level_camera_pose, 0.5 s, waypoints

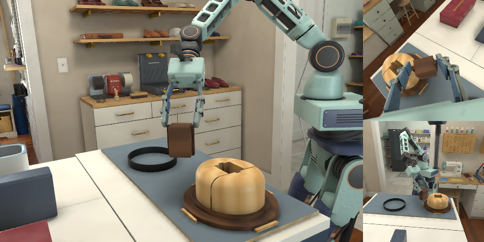R -8 174 758, -14 69 -71, -98 -1 18, 67. Camera 1259, -1 23 97, 100 4 0
R498544440486569429402499518067

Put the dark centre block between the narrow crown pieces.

R518539426451569447428501569057
